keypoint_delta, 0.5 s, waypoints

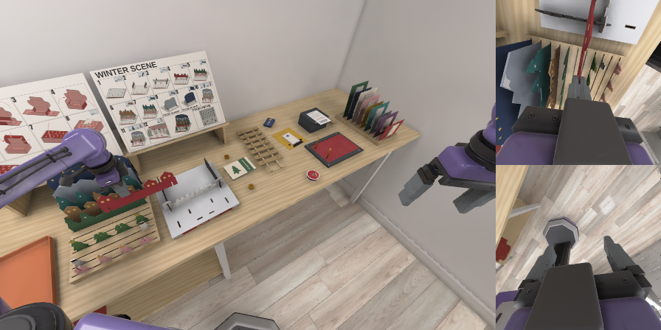R 372 341 215, 0 100 0, 99 0 -16, 94. L -405 540 374, 0 100 0, 50 0 -86, 2. Base. Camera 701, 0 74 67, 100 0 0

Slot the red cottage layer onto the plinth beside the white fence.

R500500500 L643518570498501503502501495 B500500500
